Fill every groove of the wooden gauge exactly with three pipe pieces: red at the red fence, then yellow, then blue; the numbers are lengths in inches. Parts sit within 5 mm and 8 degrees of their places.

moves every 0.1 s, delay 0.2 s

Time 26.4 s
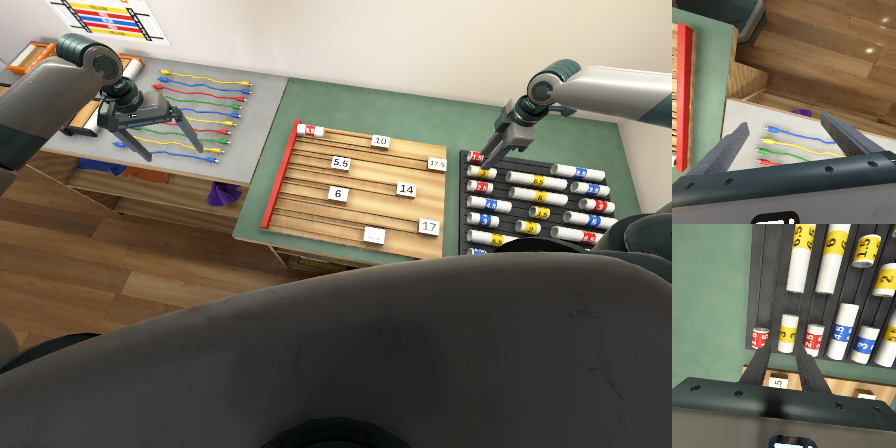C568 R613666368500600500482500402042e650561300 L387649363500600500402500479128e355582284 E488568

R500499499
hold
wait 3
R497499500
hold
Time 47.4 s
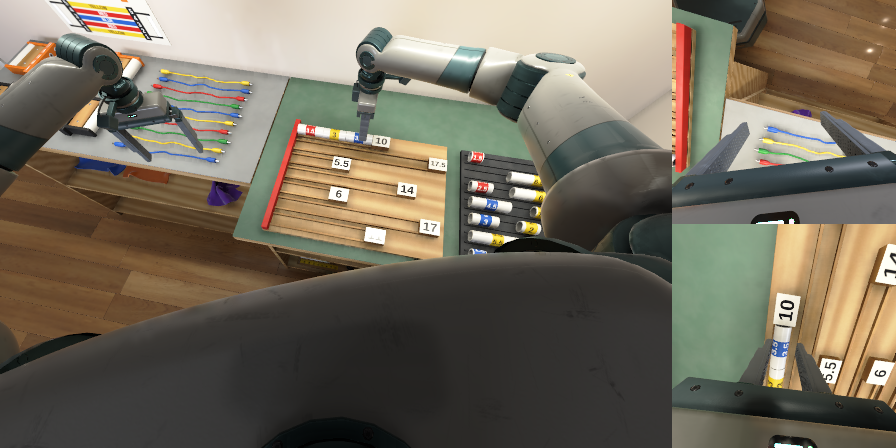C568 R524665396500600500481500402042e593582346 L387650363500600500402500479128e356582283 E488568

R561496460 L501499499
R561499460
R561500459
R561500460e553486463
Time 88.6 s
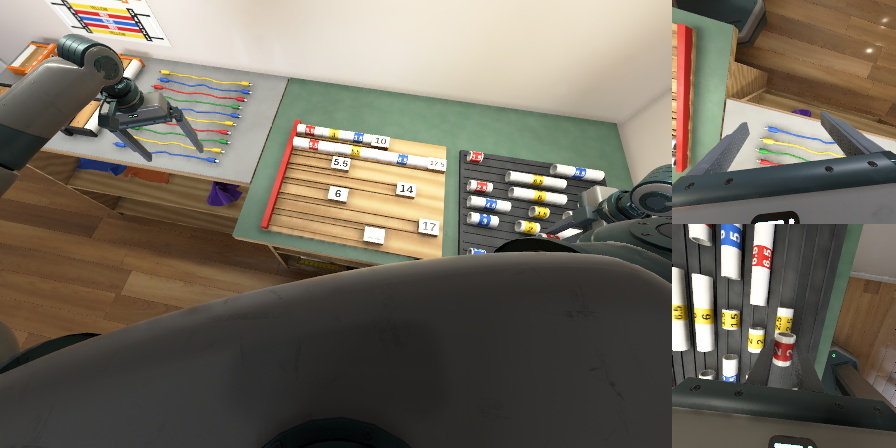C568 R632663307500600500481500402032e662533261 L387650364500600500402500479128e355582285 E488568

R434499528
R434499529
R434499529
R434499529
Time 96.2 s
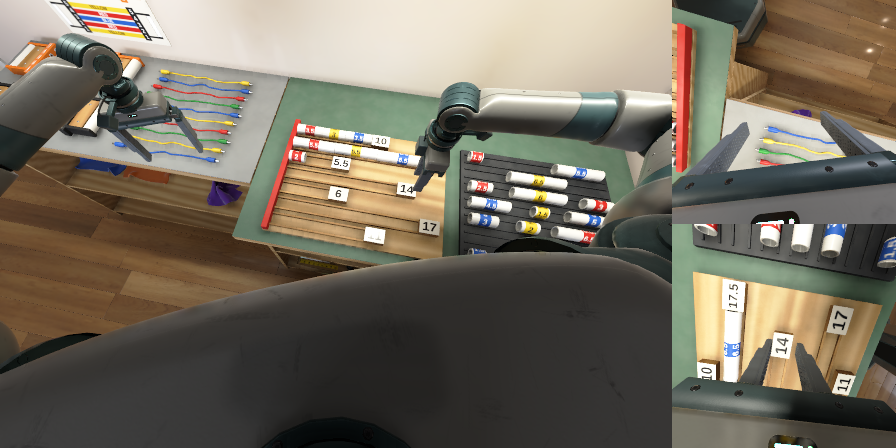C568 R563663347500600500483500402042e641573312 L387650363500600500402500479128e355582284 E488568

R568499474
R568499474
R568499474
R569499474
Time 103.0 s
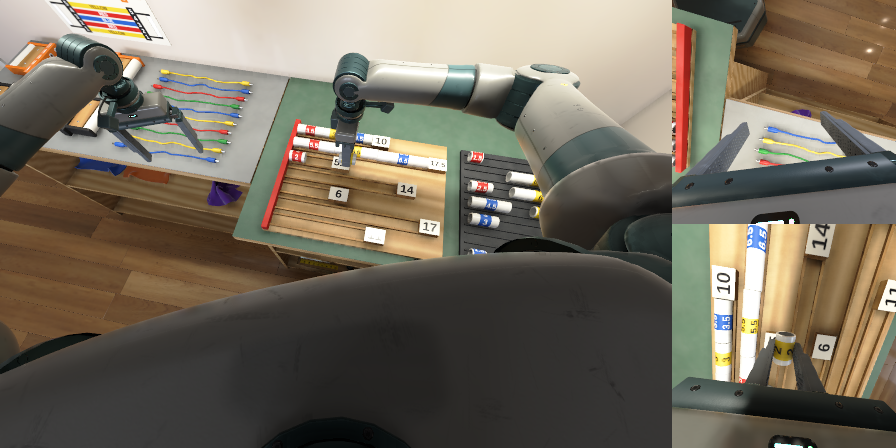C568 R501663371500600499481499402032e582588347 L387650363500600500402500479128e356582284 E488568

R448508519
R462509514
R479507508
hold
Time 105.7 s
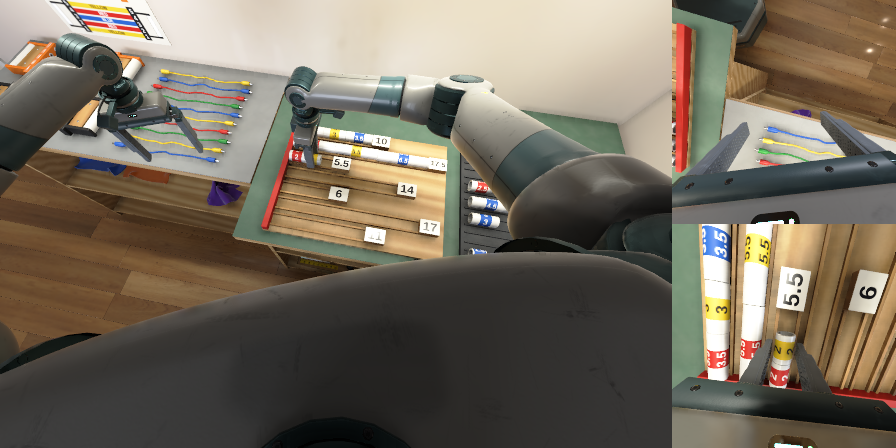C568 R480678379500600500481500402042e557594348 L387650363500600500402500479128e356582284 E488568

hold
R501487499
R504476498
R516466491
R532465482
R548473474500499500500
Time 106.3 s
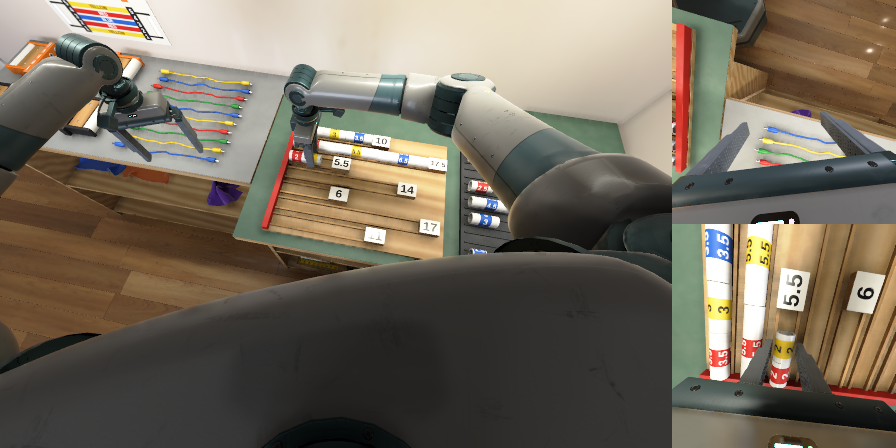C568 R480673379500600500481500402042e560592349 L387650363500600500402500479128e356582284 E488568

R558484469
R562493466e564496488
R563498464e564496484
R563499463
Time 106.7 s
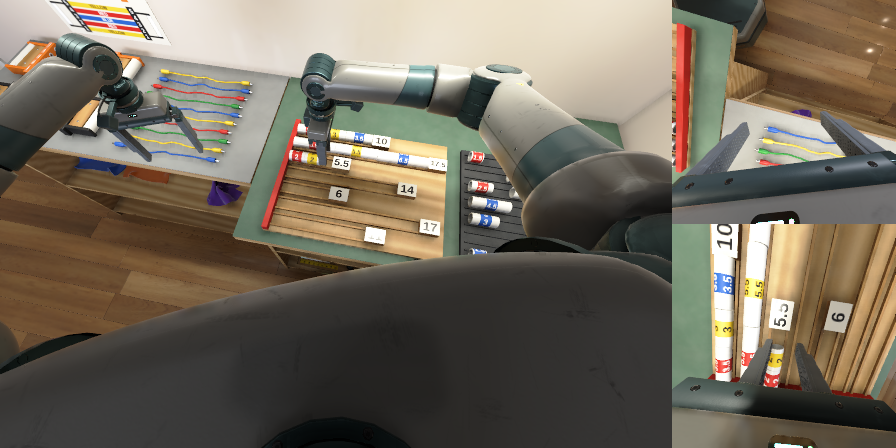C568 R495665371500600501482501402042e579590347 L387650363500600500402500479128e356582284 E488568

R563500462
R562500462
R562500461
R562500461
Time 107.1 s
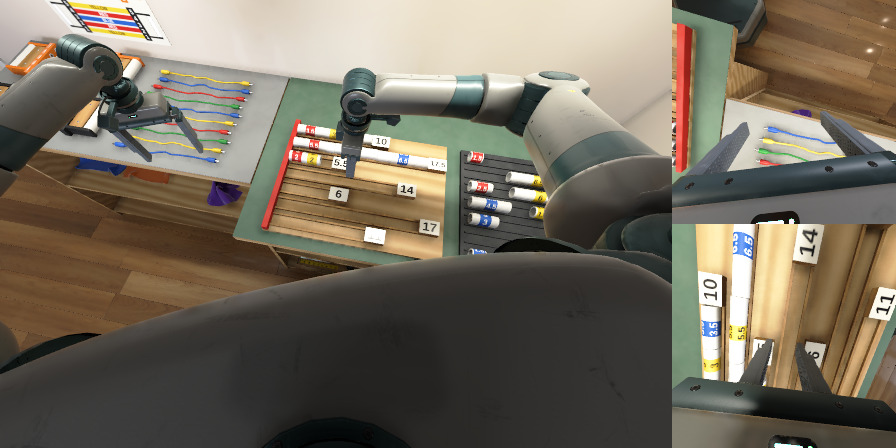C568 R515665359500600501482501402042e601589340 L387650363500600500402500479128e356582284 E488568

R561500460
R560500459
R559500459
R558499458
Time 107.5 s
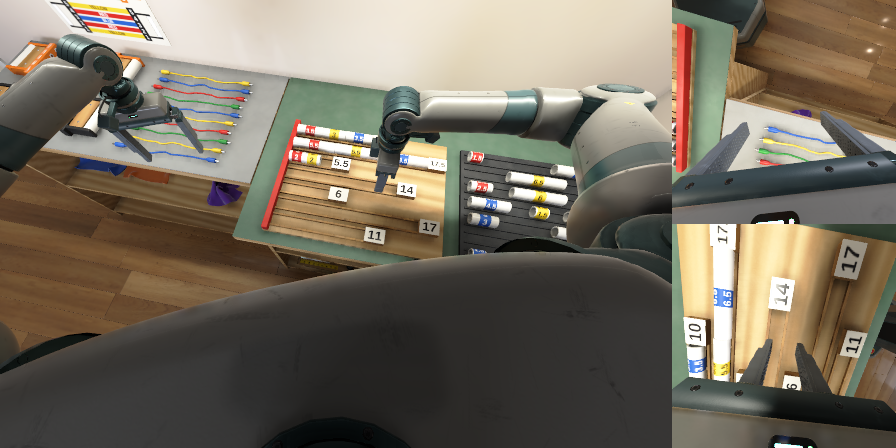C568 R535665347500600501482501402042e620586329 L387650363500600500402500479128e355582284 E488568

R557499457
R556499456
R556500456
R556499455
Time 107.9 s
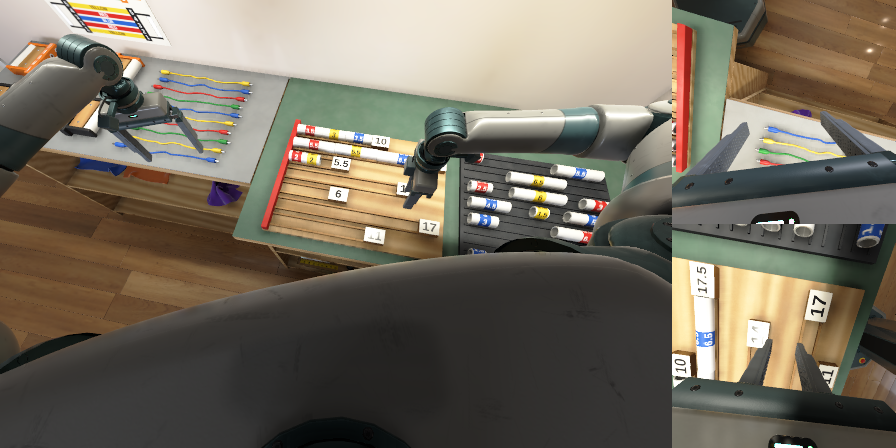C568 R554665333500600500482500402042e638579314 L387650363500600500402500479128e355582284 E488568

R556499455
R555499454
R554500454
R553501454
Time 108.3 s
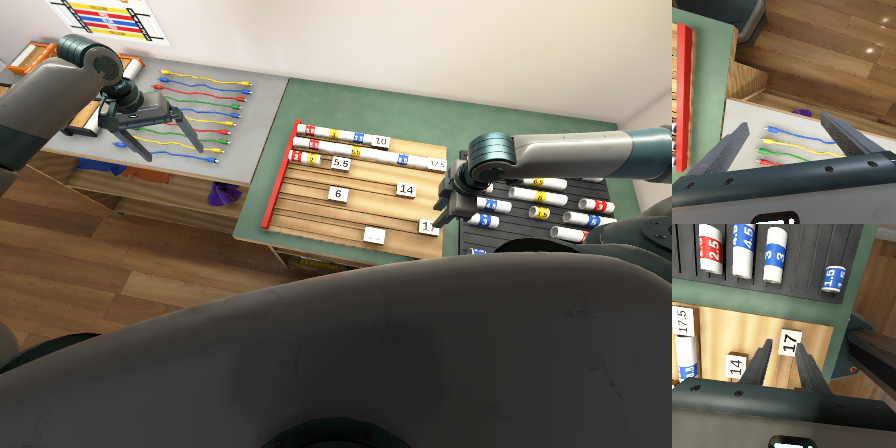C568 R573665319500600500482500402042e652568296 L387650363500600500402500479128e355582284 E488568

R550501456
R542502462
R531502471
R518502483
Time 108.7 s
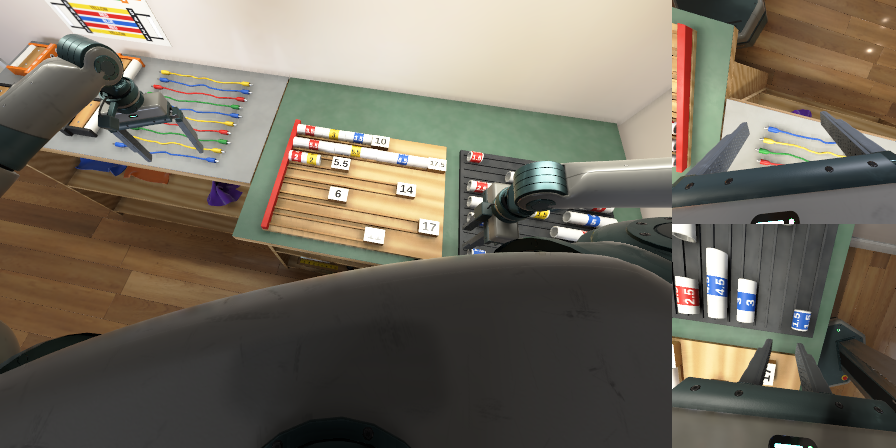C568 R590666304500600500482500402042e659553280 L387650364500600500402500479128e355582284 E488568

R508501492
hold
hold
hold
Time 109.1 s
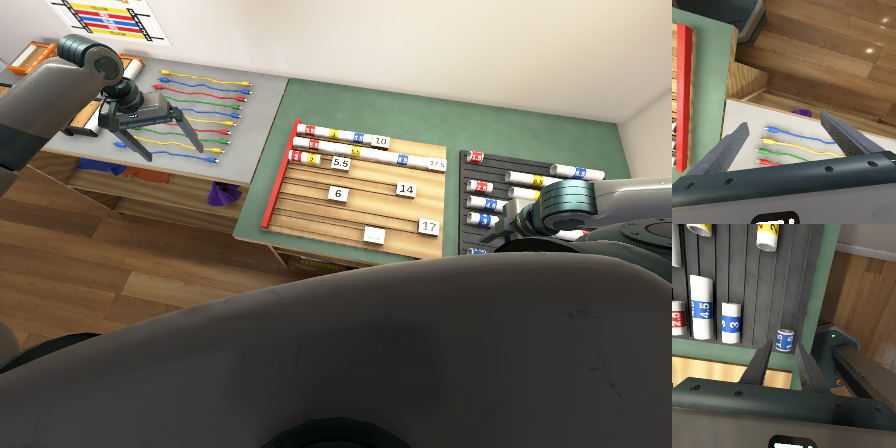C568 R596667299500600500482500402042e660549276 L387650364500600500402500479128e355582285 E488568

hold
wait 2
R498499499
hold
hold
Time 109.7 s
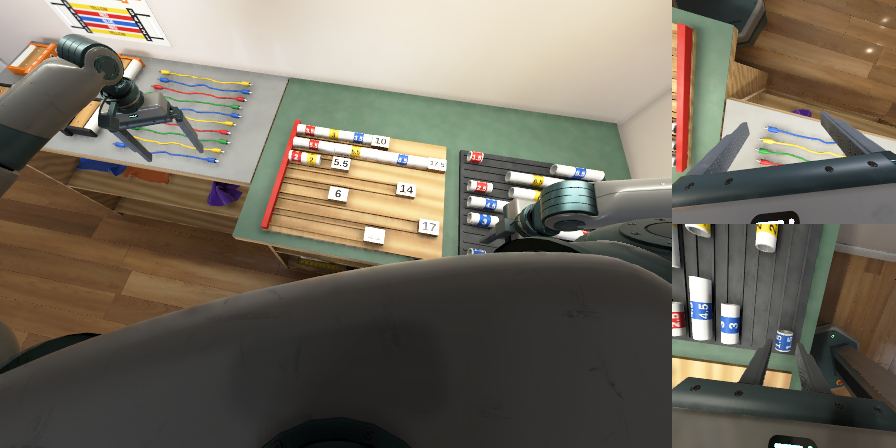C568 R596667299500600500482500402042e660549276 L387650364500600500402500479128e355582284 E488568

hold
hold
R500510499
R501519499500501500500
R501526499
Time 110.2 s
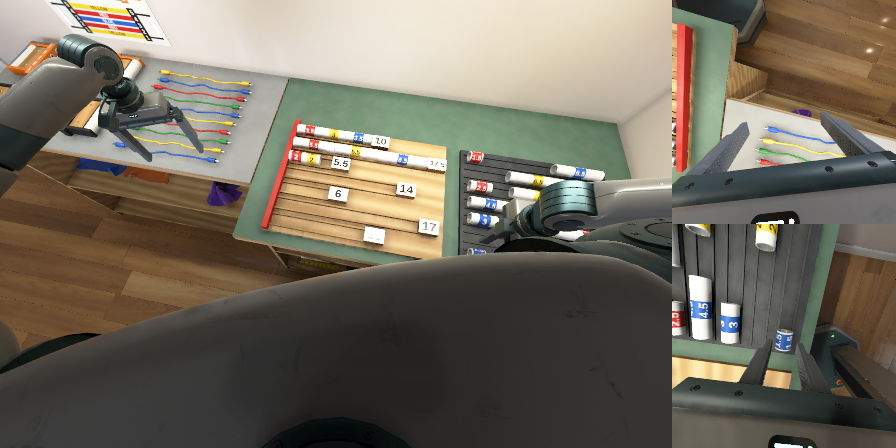C568 R596667299500600500482500402042e660549276 L387650364500600500402500479128e355582285 E488568

R500526499
R500521499
R499515499
R500508499
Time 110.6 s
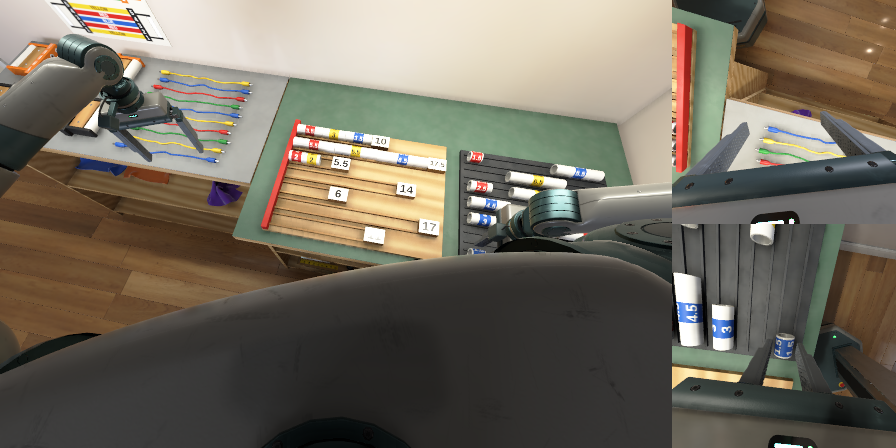C568 R596676299500600500481500402042e659555280 L387650364500600500402500479128e355582284 E488568

hold
hold
R500500499500500500480
hold
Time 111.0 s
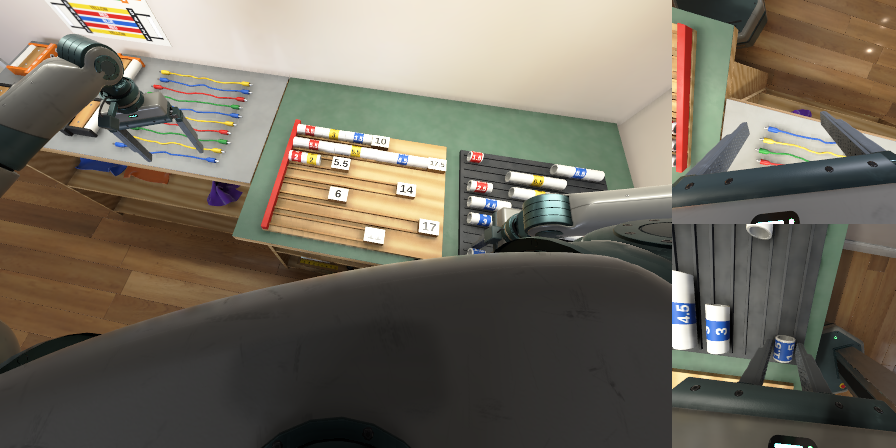C568 R596678299500600500481500402042e659557280 L387650364500600500402500479128e355582284 E488568

hold
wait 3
R500488499
R497476501
R486466510
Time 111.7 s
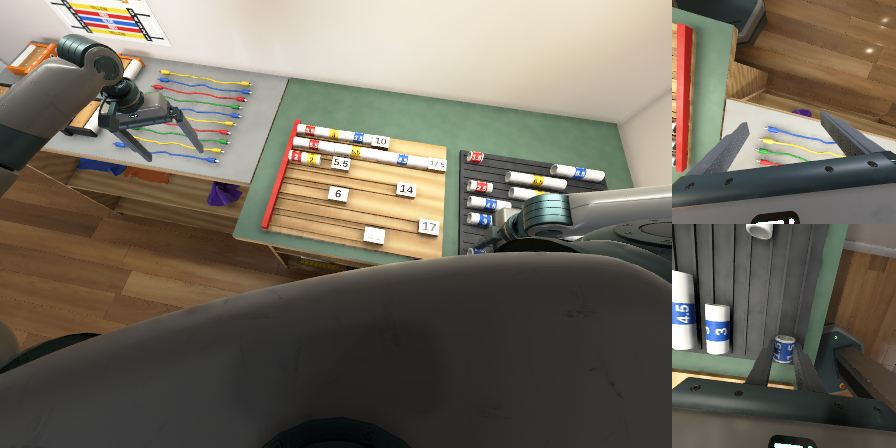C568 R596678299500600500481500402032e659556280 L387650364500600500402500479128e355582284 E488568

R472465521
R459473533
R451484540e482535544
R447493544
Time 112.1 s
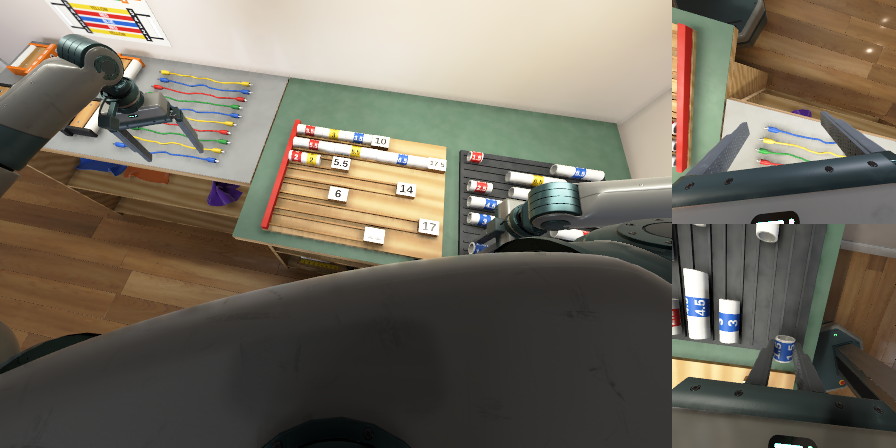C568 R591668303500600500481500402032e658556283 L387650364500600500402500479128e355582285 E488568

R445497545
R444498544501500500500
R444498543
R443498542
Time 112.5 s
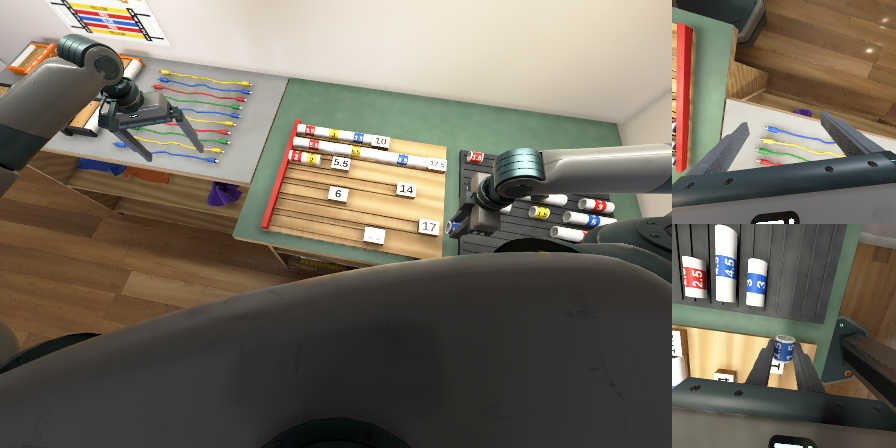C568 R574666317500600499481499402032e649570300 L387650364500600500402500479128e355582284 E488568

R443499543
R443499542
R443499542
R442498541e446517546
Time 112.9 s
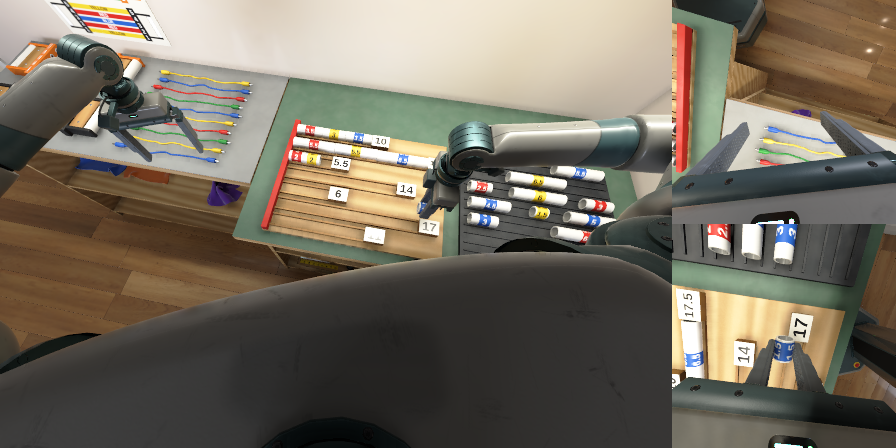C568 R555666332500600500481500402032e634581317 L387650363500600500402500479128e355582284 E488568

R442499540
R442499540
R442499540
R442499540
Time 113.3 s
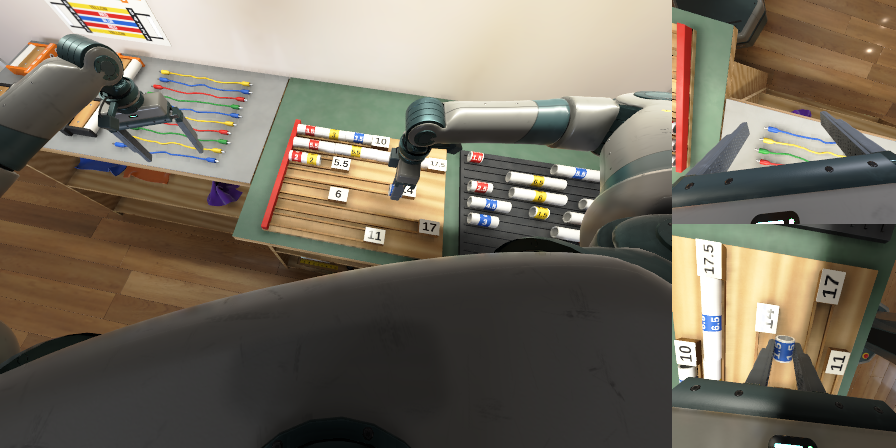C568 R536666346500600500481500402032e616586331 L387650363500600500402500479128e355582284 E488568

R441498539
R441499539
R441499538
R442500537
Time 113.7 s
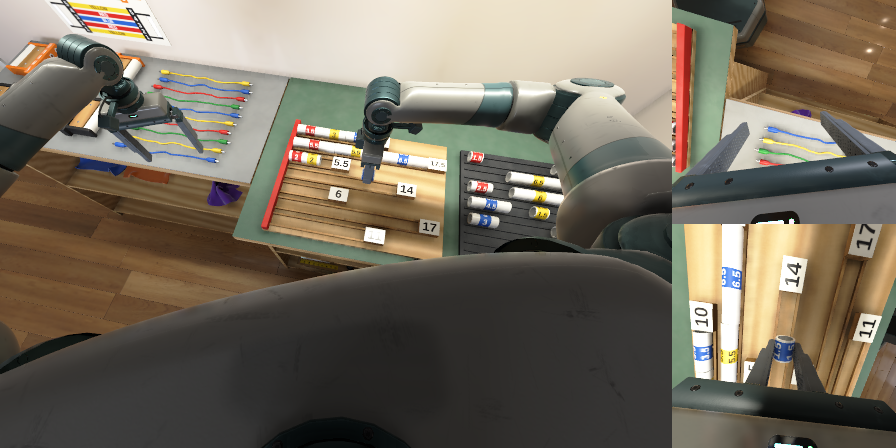C568 R517666359500600499481499402032e597589341 L387650363500600500402500479128e356582284 E488568

R445502535
R454503530
R466503522
R481502513
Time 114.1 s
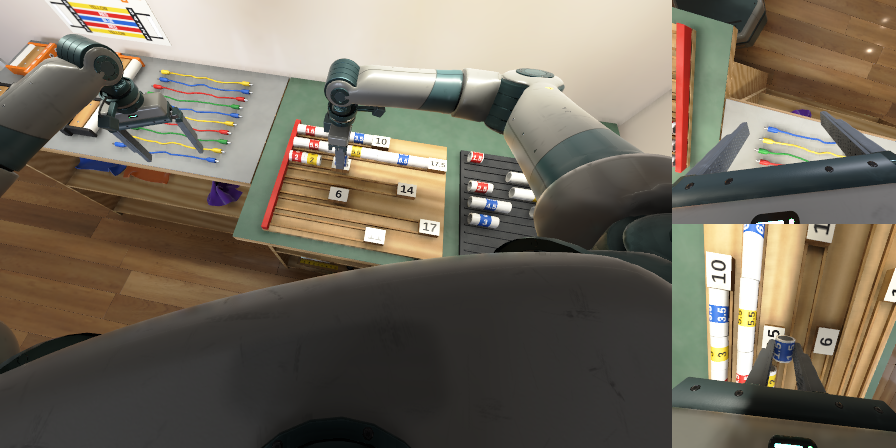C568 R498666372501600499481499402032e577590348 L387650363500600500402500479128e356582284 E488568

hold
hold
R500499499
hold
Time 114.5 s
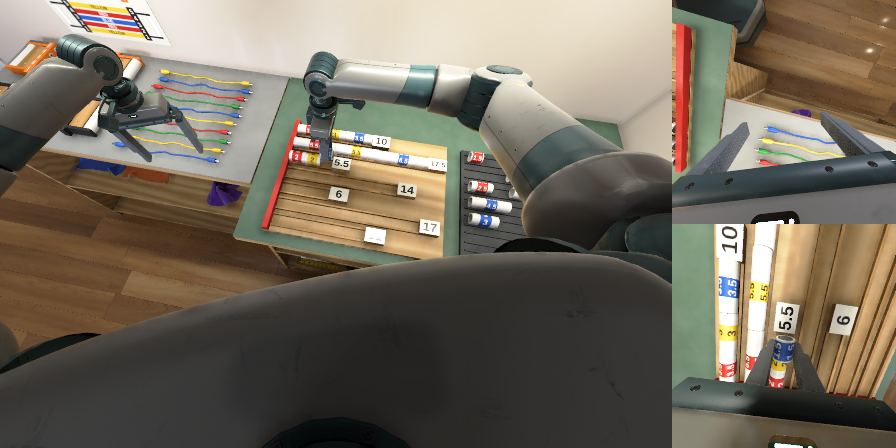C568 R491667376500600500481500402032e571590348 L387650363500600500402500479128e356582284 E488568

hold
R501505500
R502511501e496502500
R501514501
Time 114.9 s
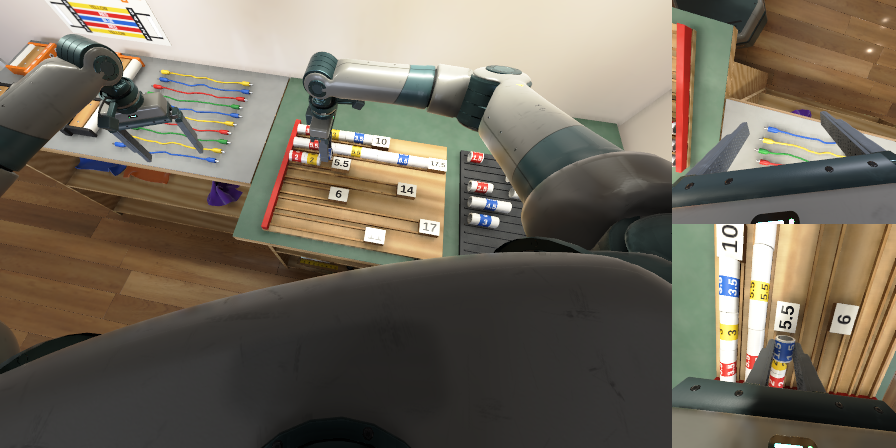C568 R491667376500600500481500402032e571591348 L387650363500600500402500479128e356582284 E488568

R499513501
R498513500
R499514499
R500515499
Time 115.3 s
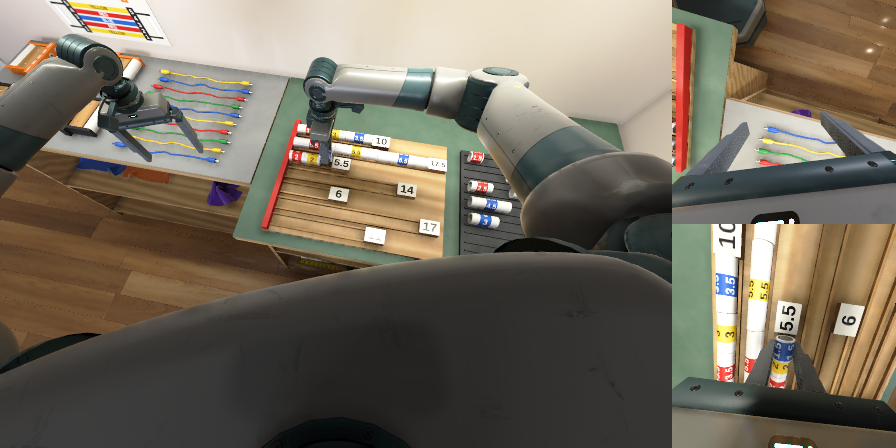C568 R491672377500600500481500402032e570592348 L387650363500600500402500479128e356582284 E488568

R500514499
R501511499
R501507499500500500510
hold
